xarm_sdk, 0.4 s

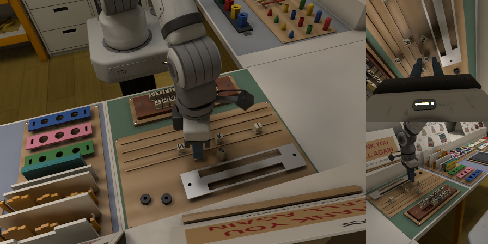R 572 85 848, 0 0 -100, 96 -28 0, 26. Camera 922 -12 1349, -64 13 -75, 27 96 -6
arm.set_servo_cartesian([572.4, 85.3, 848.4, 180.0, -0.2, 74.0])
arm.set_gripper_position(199)

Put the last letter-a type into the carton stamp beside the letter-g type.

arm.set_servo_cartesian([572.2, 84.6, 830.4, 179.9, -0.2, 74.0])
